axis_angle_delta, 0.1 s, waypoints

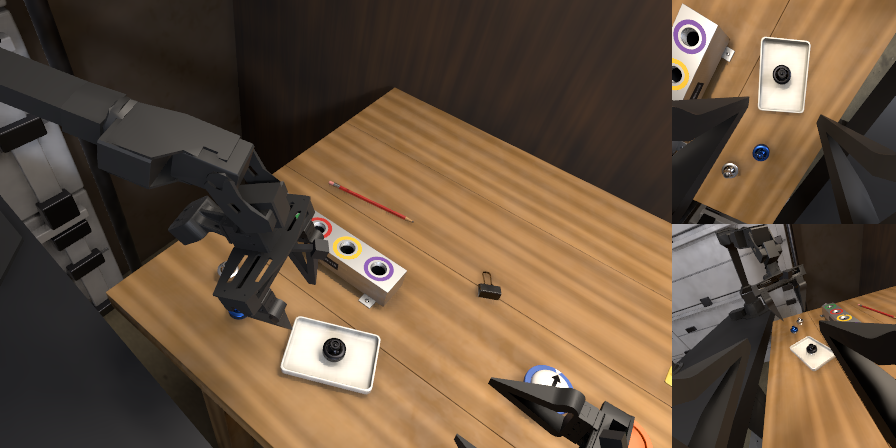R 340 -217 195, -6 99 -11, 100 6 -3, 66. L 336 19 126, 17 -29 -94, -93 -35 -6, 66. Camera 113 -192 610, 53 40 -74, 68 -73 9

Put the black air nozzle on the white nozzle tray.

done
